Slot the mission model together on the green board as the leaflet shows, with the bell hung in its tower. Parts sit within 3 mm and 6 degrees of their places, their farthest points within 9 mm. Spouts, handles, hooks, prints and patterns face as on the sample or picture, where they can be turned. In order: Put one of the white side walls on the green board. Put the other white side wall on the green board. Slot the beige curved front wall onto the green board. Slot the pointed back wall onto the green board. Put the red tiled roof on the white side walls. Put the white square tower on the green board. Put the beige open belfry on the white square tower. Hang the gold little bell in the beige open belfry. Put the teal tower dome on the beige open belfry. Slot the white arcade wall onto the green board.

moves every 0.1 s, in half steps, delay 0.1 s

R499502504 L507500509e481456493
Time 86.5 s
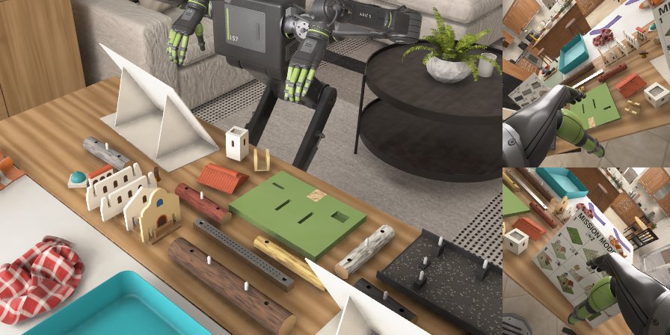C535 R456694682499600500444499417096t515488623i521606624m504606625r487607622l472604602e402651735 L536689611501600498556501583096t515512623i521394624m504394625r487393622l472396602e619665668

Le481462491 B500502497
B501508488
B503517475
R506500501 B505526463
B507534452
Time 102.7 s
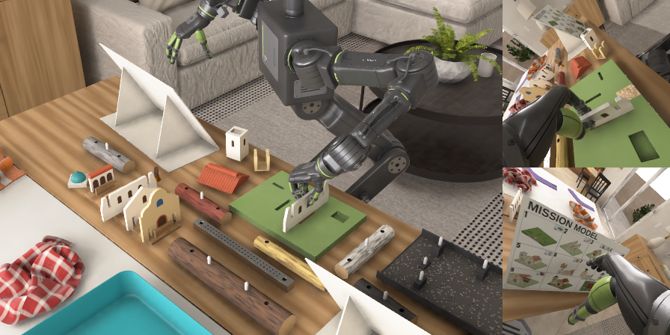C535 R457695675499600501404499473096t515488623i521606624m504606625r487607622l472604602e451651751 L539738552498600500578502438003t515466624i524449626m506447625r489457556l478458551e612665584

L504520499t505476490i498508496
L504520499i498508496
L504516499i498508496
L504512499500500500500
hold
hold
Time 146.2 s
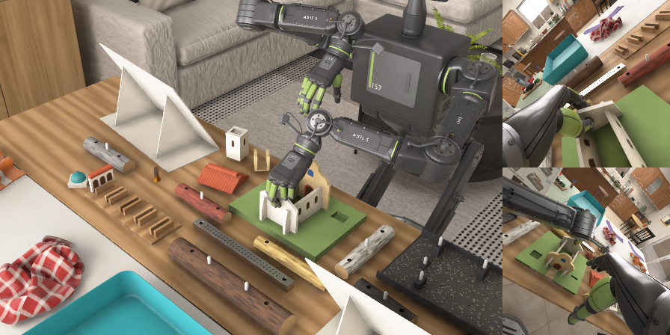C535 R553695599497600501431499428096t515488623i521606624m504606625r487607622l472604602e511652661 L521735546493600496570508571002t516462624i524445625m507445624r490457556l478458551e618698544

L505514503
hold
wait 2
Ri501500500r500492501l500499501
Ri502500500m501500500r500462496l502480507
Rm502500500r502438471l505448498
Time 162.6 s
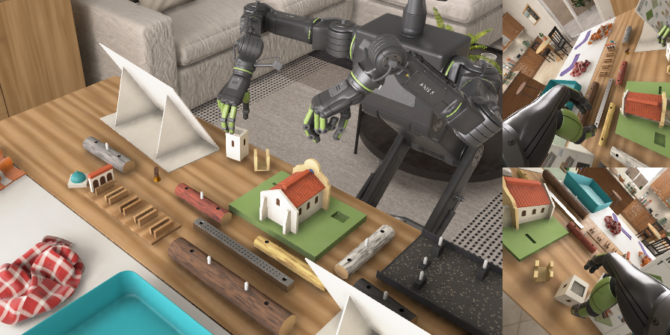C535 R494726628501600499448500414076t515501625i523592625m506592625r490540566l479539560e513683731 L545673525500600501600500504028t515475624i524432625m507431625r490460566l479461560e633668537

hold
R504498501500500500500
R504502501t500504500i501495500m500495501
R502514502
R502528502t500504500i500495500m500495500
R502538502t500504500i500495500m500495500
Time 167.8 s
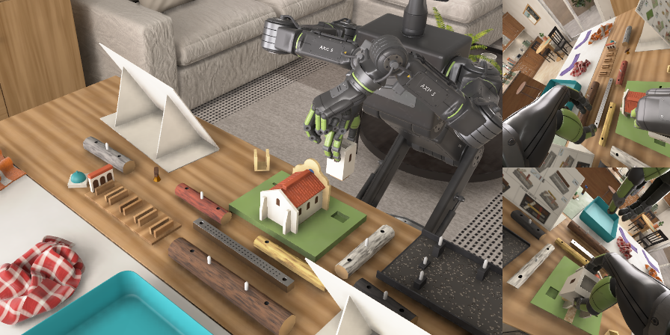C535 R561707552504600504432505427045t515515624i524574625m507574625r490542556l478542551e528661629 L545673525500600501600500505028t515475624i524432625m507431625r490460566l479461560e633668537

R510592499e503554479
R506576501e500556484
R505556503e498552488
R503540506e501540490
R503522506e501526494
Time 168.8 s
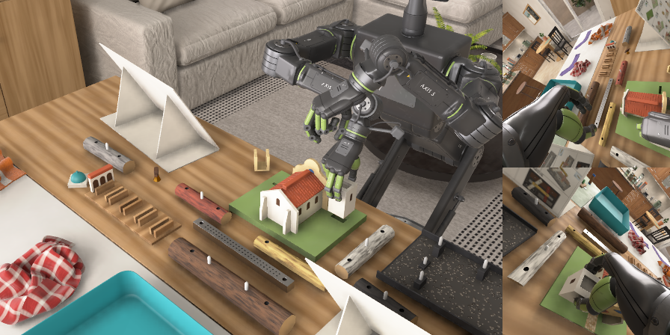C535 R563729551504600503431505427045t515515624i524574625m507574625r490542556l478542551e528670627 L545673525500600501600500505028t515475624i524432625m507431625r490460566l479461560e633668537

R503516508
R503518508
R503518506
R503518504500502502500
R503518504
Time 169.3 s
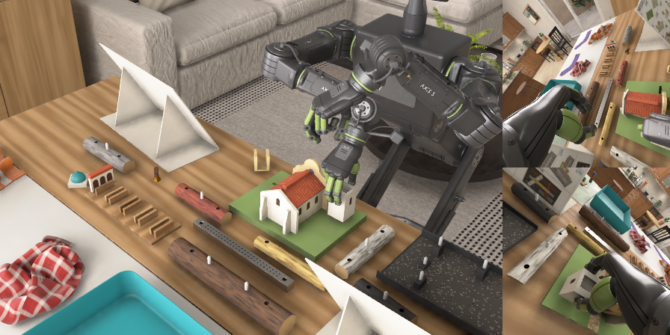C535 R563734551503600503431505428045t515515624i524574625m507574625r490542556l478542551e528673626 L545673525500600501600500505028t515475624i524432625m507431625r490460566l479461560e633668537

R503520506502500500500
R501522506
R501518506
R503512506
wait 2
R503508506t501514498i499494499m499494498 Lt500512500i500487500m500488500
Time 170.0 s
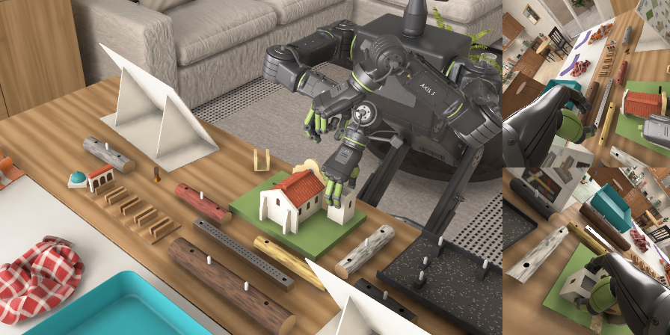C535 R563736551503600504431505428045t515515624i524574625m507574625r490542556l478542551e528674626 L545673525500600501600500504028t515475624i524432625m507431625r490460566l479461560e633668537

R503504506t501500500i500499500m500499500 Lt500521500i500479500m500479500
R503500506t500498500i500502500m500502500 Li500482500
R503496506t500496500i500504500m500504500
R503480506t500491500i500511500m500512500r500499502l500499501
R503460506t500486500i500517500m500517500r501497503l501497503
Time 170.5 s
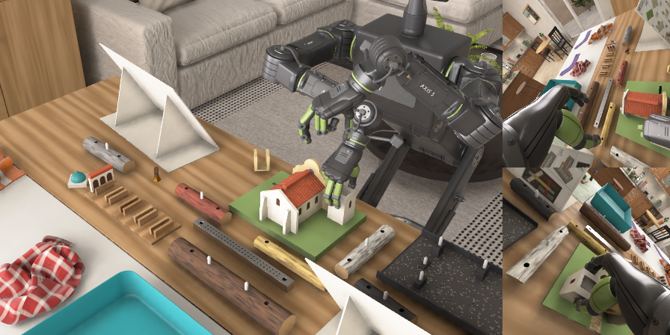C535 R563734551503600504431505428056t515509624i524580625m506580625r490542556l478541551e528673626 L545673525500600501600500504069t515496624i524411625m507411625r490460566l479461560e633668537

R499448506t500491500i500513500m500513500r500499506l501498505
R491442507r500500504e495480509
R468438517500500500500r500500503l500500502e481476523
R445432524498500500500r500500502l500500502
R425436530t500501500r500500502
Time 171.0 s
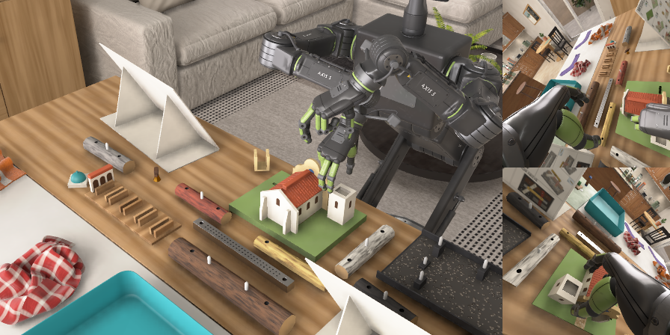C535 R556718554503600503431504428078t515500624i524593625m506593625r490540563l478539556e523664633 L545673525500600501600500505070t515496624i524411625m507411625r490460566l479461560e633668537

R420440535r500500502l500500502
R418442536498500502500r500500502
R418442534r500500502l501500502 L501498508
R418444534e474496544 L497494521
R418442534e479494541 L491494538
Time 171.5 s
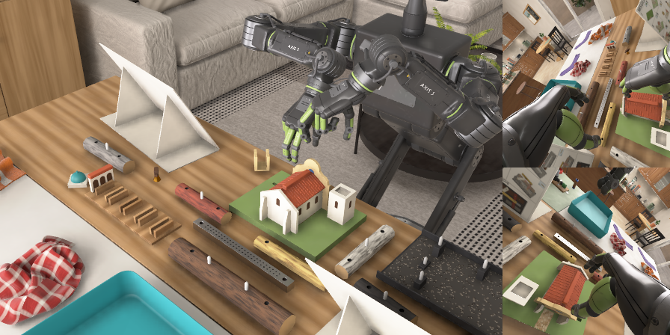C535 R533701562502600502431503427077t515501624i524593625m506593625r490540566l479539559e513658650 L545672526500600501600500505070t515496624i524411625m507411625r490460566l479461560e633667537

R418442536 L482514561
R418442536498502502500 L474536576
R418444534 L471552585
R418444534 L471558585500500500500
R420444533498500500500 L471560585
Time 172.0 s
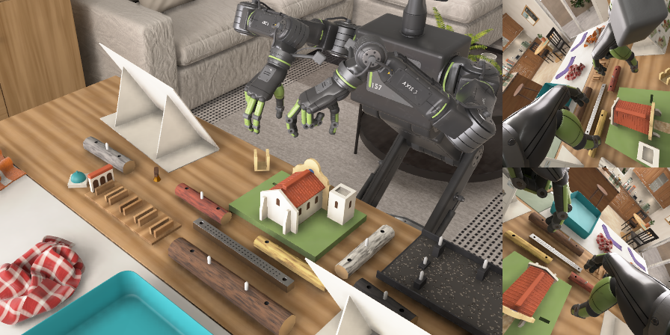C535 R510686570501600501431502428077t515501624i524593625m506593625r490540566l479539559e508655664 L538682544500600500600500505070t515496624i524411625m507411625r490460566l479461560e628673538

R424444533498500502500 L472560587e456528516
R433452529 L472560587e452532521
R445460524e506500485 L473558584e451534525
R460472518 L473560584
R475476511 L473556584
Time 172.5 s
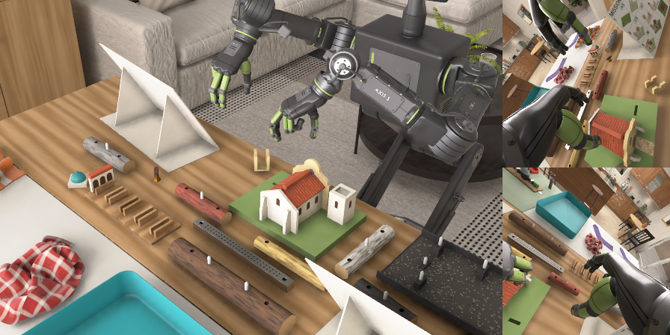C535 R492673577500600500431501428077t515501624i524593625m506593625r490540566l479539559e507653671 L529698566500600500600500505070t515496624i524411625m507411625r490460566l479461560e620680541

R491494507 L475564584
L473558584
L473558584
R506500501498500500500 L473560584500500498500
L475560584
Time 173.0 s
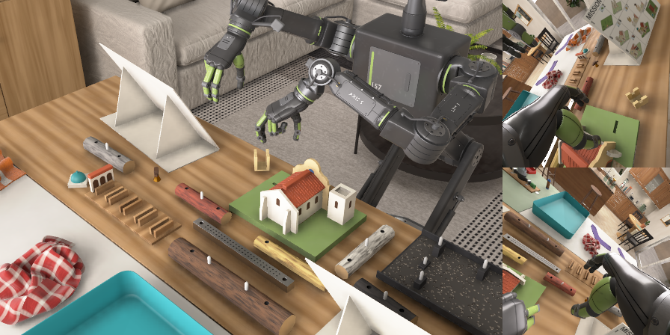C535 R490672577500600500431500428077t515501624i524593625m506593625r490540566l479539559e507653671 L521714589501600500600499505070t515496624i524411625m507411625r490460566l479461560e608688550

L475560584e454532547
L475560582e458526546
L476558578e463506541
L481556565e470492534
L486550548e476496530
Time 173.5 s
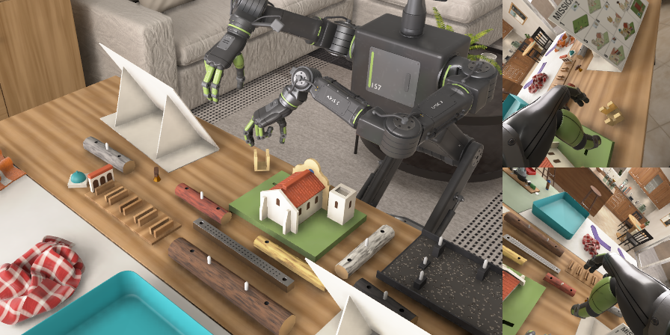C535 R490672577500600500431500428077t515501624i524593625m506593625r490540566l479539559e507653671 L513730609501600500600499505070t515496624i524411625m507411625r490460566l479461560e597689561

L494542531
L498532516
L503518508
hold
hold
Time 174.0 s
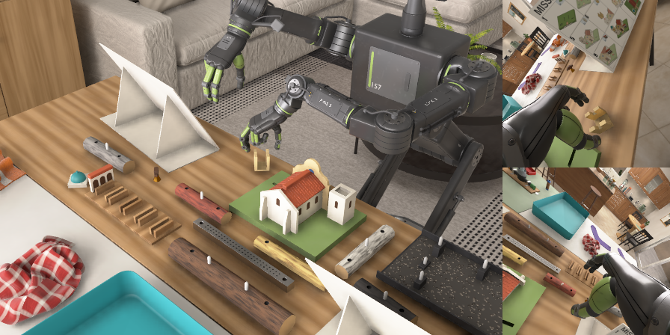C535 R490672577500600500431500428077t515501624i524593625m506593625r490540566l479539559e507653671 L512737613501600500600499505070t515496624i524411625m507411625r490460566l479461560e595691564

hold
L505516503t500494500i500505500m499505501
L503532504498502500500
L503542506t500494500i500505500m500505500
L503542506t500495500i500505500m500505500
L505536503t500495500i500505500m500505500
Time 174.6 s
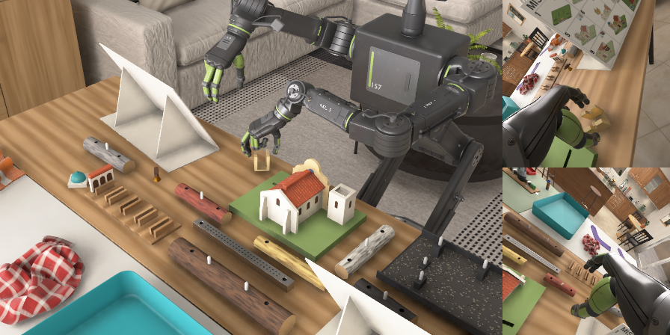C535 R490672577500600500431500428077t515501624i524593625m506593625r490540566l479539559e507653671 L511744614501600499600499504058t516490624i524416625m506416625r490460566l479461560e595695565

L506528501i500505500m500505500
L506516501t499496500i500505500m500505500
Lt499496500i500505500m500505500
Lt500496500i500505500m500505500
Lt500496500i500505500m500505500
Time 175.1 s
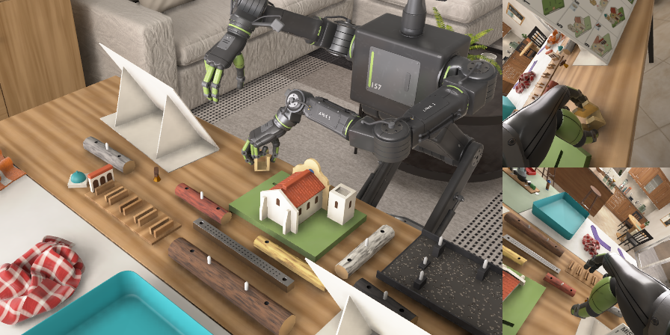C535 R490672577500600500431500428077t515501624i524593625m506593625r490540566l479539559e507653671 L512748614500600499600500504044t515484624i524425625m506424625r490460566l479461560e595698565

Lt500501500i500505500m500505500
Lt500496500i500502500m500502500
Lt501486498i499505499m500504498r500500498l500500498
Lt502477495i499508498m500507497r500500497
L504488501t502476494i499510497m500510496l501500497
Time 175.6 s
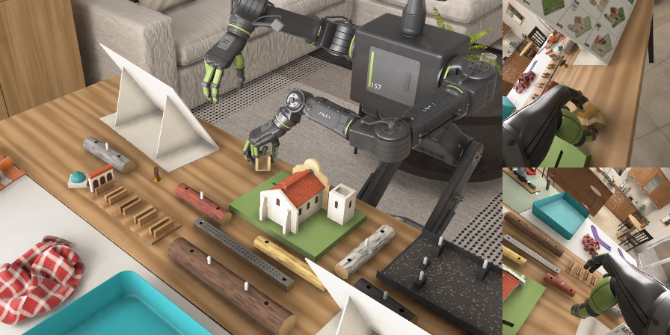C535 R490672577500600500431500428077t515501624i524593625m506593625r490540566l479539559e507653671 L512748614500600499600500504039t515481624i524427626m506427625r490460564l479461558e595698565

L504474501t502476494i499513497m500512496r500500497
L505466503r500500497l501499497
L505464503r500500497
L504468501r500500497l500500498e494484503
L504476501r500500497l500500498
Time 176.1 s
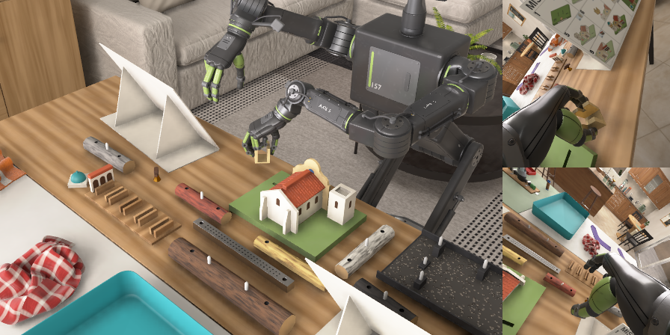C535 R490672577500600500431500428077t515501624i524593625m506593625r490540566l479539559e507653671 L512740614501600499600499504038t515481624i524428625m507427625r491460560l479460554e594693565

hold
L506498503
Lm499512497r499499499l500499499
L504500501
L504496501
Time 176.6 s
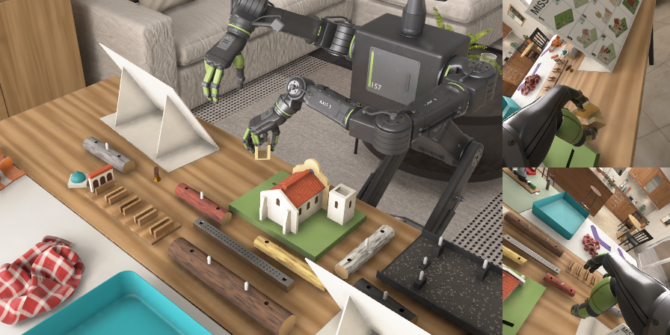C535 R490672577500600500431500428077t515501624i524593625m506593625r490540566l479539559e507653671 L512738614500600499600500504038t515481624i524428625m507427625r490459557l479459552e594691565

L506480501r500499499l500499499
L508458499
Re505510461 L513430490500504500500e506448487
Re505510461 L522414481500510500500r500498499e517422475
L534410465500514500500e533430463
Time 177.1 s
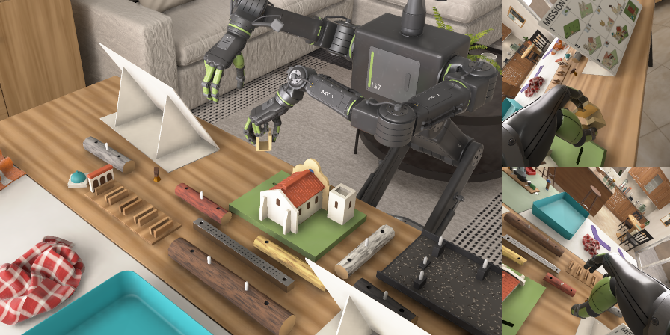C535 R490672577500600500431500428077t515501624i524593625m506593625r490540566l479539559e507653671 L513725611500600499600500501038t515481624i524428625m506427625r490458556l478458551e596679561

L546418453502518500500e546458453
L554430440502522500500
L561444431500526498500
L565458426500528498500
L568468424500528500500
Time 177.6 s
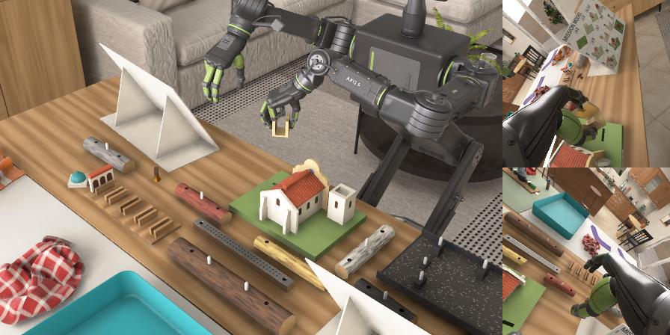C535 R490672577500600500431500428077t515501624i524593625m506593625r490540566l479539559e507653671 L527707594500600499598499479038t515481624i524428625m506427625r490457556l478458551e614671546

L570478420500528500500
L572486419500530498500
L572492419502532498500
L570496420502530498500
L569502418500530498500
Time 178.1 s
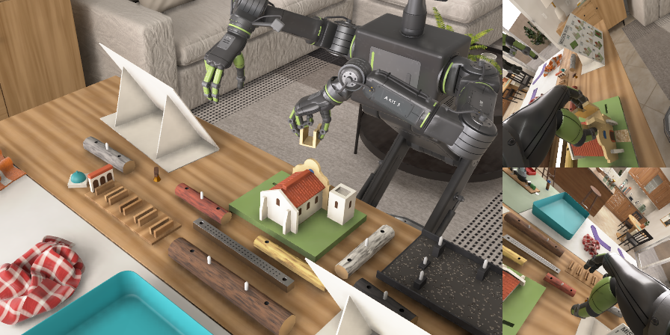C535 R490672577500600500431500428077t515501624i524593625m506593625r490540566l479539559e507653671 L546703572501600500588499453038t515481624i524428625m506427625r490457556l478458551e635678535

L570512420500530500500
L565528426500528500500
L556542436500524500500
L540552454500518498500
L526556472498512498500
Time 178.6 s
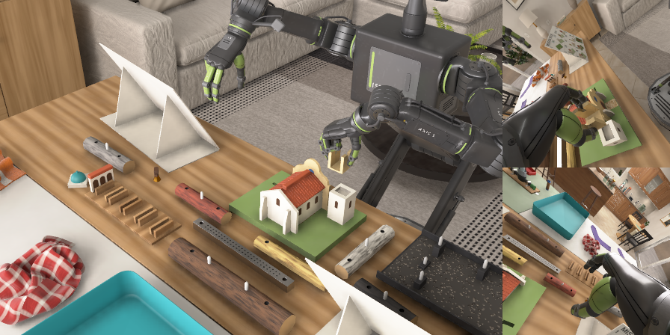C535 R490672577500600500431500428077t515501624i524593625m506593625r490540566l479539559e507653671 L561711553501600501575500434038t515481624i524428625m506427625r490457556l478458551e650687532

L514550488
L506538497500502500500
L502520502
hold
hold
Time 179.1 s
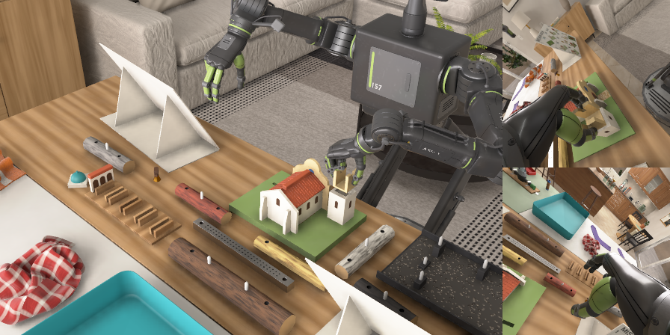C535 R490672577500600500431500428077t515501624i524593625m506593625r490540566l479539559e507653671 L563719551501600501573499432038t515481624i524428625m506427625r490457556l478458551e653691532

hold
hold
L501498506
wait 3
L501506504498500502500
L499514504496502503500e474506504
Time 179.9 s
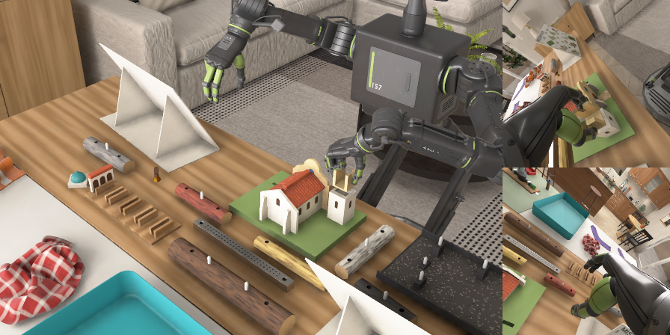C535 R490672577500600500431500428077t515501624i524593625m506593625r490540566l479539559e507653671 L562720552501600500573499432038t515481624i524428625m506427625r490457556l478458551e653691532

L501518504
L503516504498500502500
L503516504
L502516502
L504518501
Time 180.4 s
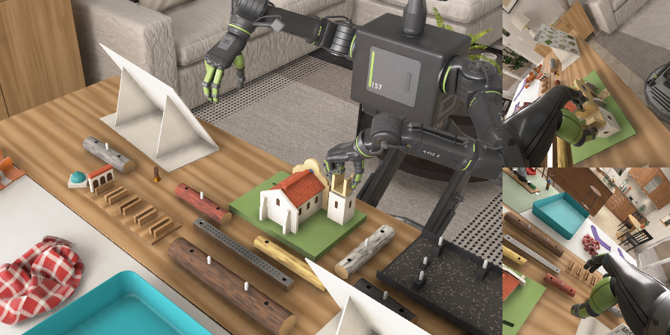C535 R490672577500600500431500428077t515501624i524593625m506593625r490540566l479539559e507653671 L562724552499600499573500431038t515481624i524428625m506427625r490457556l478458551e654692532

L504518501
L502514502
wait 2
Ri499501500m500499500
Rt500497500i497504500m499488499
Rt500492500i494508500m498462481
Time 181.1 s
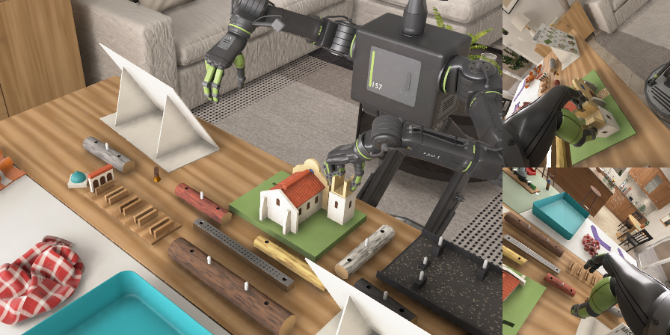C535 R490672577500600500431500428077t515501624i523593625m506592625r490540566l479539559e507653671 L562725552499600499573500431038t515481624i524428625m506427625r490457556l478458551e654693532

Rt500489499i493510499m499456462
Rt500491498i494508498m501469458
Ri497504499
hold
Rm501499494
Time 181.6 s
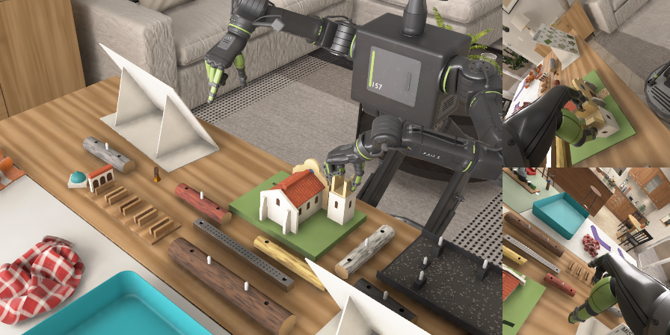C535 R490672577500600500431500428071t515489623i515605624m506544580r490540566l479539559e507653671 L562725552499600499573500431038t515481624i524428625m506427625r490457556l478458551e654693532

Rm501500495
hold
Rm500500499
hold
R497510505502502500500t501518502i500483502 L502510502t501488498i499506499m500506498
R481526511504508499500 L502506502t500499500i500501500m500501500
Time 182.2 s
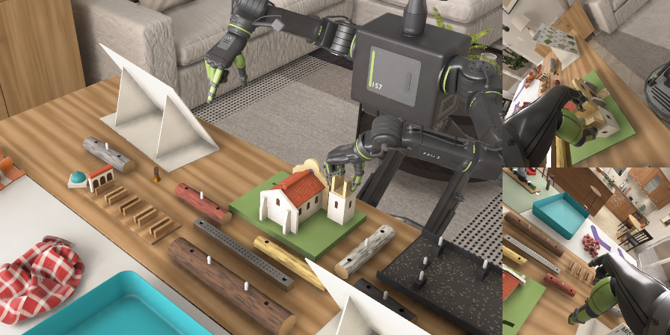C535 R490672577500600500431500428071t515489623i515605624m506544574r490540566l479539559e507653671 L562725552499600499573500431038t515481624i524428625m506427625r490457556l478458551e654693532

R464546519506514501500t500515501i500486501 L502502502t500502500i500498500m500498500
R449564525506520501500t500512500i500489500 L502500502t500504500i500496500m500496500
R440576531508526501500t500513500i500489500 L502488502t500509500i500489500m500489500r500501502l500501501
R434580533510528503500t500512500i500490500 L503472504t500512500i500486500m500486500r500503503l500501503
R434580533510526503500t500503500i500495500e498534460 L505458503t500508500i500490500m500490500r500502506l500501503
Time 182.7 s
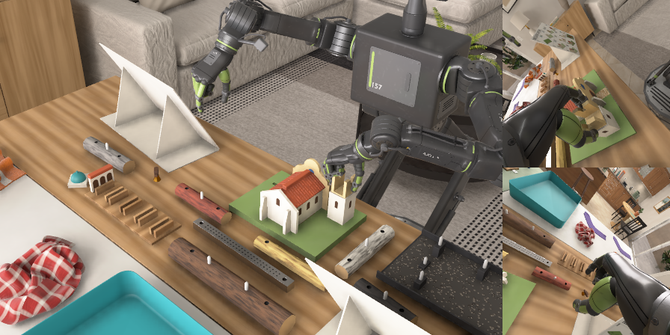C535 R477687582500600507419504441032t515515625i515580626m506544574r490540566l479539559e504660673 L562723552500600499573499431054t515488624i524419625m507419625r490458557l478459552e653692532

R434580531509526505500t500502500i500495500e500534456 L505450503m500496500r500501504l501502506
R434580531509526505500t500502500e501538447 L508446487i499500500l501501504
R434582533511526505500t500500499e504540441 L519450459r500500502l501501504
R438582531511526505500t500507499i500492499m500500499r500500499l500500499 L529460435502500500500r500500502l500500502
R443580526511524507500t500502500i500499500m499500500r500500501l500500501 L537470420r500500502
